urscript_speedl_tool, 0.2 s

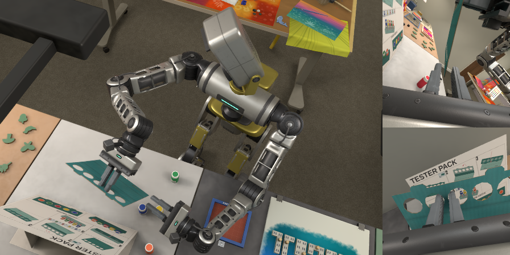R -185 910 315, -48 53 -70, -82 0 57, 12. L -46 1028 303, -82 0 57, 48 -53 70, 20. Base. Camera 1240, 7 86 50, 100 -8 0

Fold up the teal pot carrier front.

speedl(in_tool([0.000, 0.000, 0.000, 0.00, 0.00, 0.00]), a=5) # right
rq_move(237) # right
speedl(in_tool([0.001, 0.001, 0.128, 0.01, -0.01, -0.09]), a=5) # left
rq_move(228) # left
set_base([0.000, 0.000, 0.00])
